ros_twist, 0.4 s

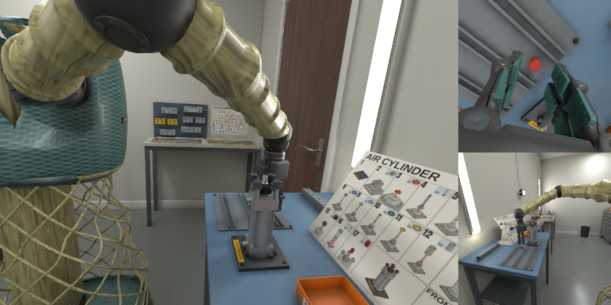R 705 -275 76, 0 0 -100, 40 -91 0, 42. Base. Camera 471 -862 376, 16 96 -22, 99 -15 6

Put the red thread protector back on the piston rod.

twist: {linear: {x: 0.001, y: -0.001, z: -0.017}, angular: {x: 0.00, y: 0.00, z: 0.00}}
gripper: {position: 0.042}
cmd_vel: {linear: {x: 0.000, y: 0.000}, angular: {z: 0.000}}
